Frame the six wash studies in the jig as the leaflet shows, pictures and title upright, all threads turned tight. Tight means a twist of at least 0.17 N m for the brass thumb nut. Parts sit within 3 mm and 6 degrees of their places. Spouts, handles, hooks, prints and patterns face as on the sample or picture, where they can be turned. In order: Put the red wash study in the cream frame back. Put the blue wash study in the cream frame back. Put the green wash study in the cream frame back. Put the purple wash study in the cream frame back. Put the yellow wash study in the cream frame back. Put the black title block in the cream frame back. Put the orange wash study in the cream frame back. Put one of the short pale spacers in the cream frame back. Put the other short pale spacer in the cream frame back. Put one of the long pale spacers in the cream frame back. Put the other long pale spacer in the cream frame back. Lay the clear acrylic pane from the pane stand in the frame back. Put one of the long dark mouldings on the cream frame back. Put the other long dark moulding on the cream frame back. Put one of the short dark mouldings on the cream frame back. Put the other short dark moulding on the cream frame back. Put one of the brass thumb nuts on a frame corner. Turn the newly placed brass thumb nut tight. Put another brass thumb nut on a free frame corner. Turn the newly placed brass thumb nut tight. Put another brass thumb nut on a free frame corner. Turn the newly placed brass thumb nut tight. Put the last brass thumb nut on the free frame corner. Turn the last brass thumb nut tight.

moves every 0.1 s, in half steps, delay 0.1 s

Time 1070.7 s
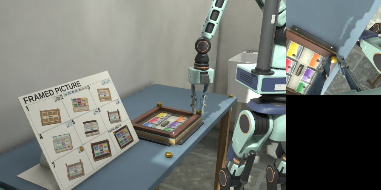C516 R565609576499600501597501525022e598458573

hold
R500500498500500500510
hold
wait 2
R500502502500500500479
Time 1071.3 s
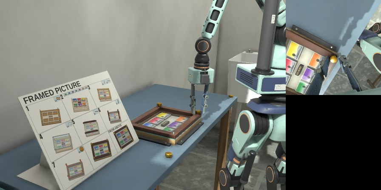C516 R565609576499600501597501525032e599458572

hold
hold
hold
hold
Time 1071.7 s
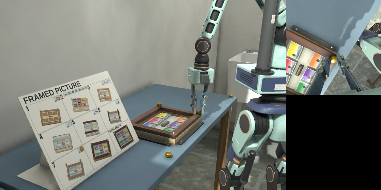C516 R565609576499600500597501525023e598458573

hold
hold
hold
R500500500500500500510
hold
